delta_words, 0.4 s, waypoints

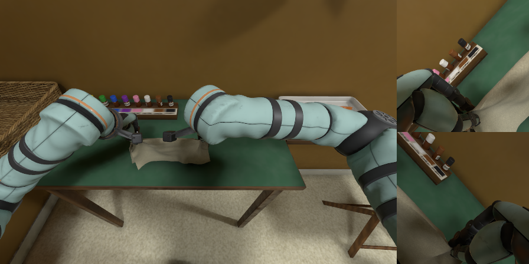R 10 347 279, 0 100 0, -1 0 100, 0, tips 10 34 104, 18 39 104, 4 45 104. L -177 354 279, -1 100 1, 1 1 -100, 0, tips 15 -30 104, 18 -41 105, 3 -37 105. Base. Head 0 34. Camera 471, 0 76 65, 100 0 0

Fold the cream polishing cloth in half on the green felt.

R up 10 near 12 tipaway 0t505518493i497487494m500496498 L up 14 near 13 cw 1 tipright 1t500483493i498513494m501504497 B500500500
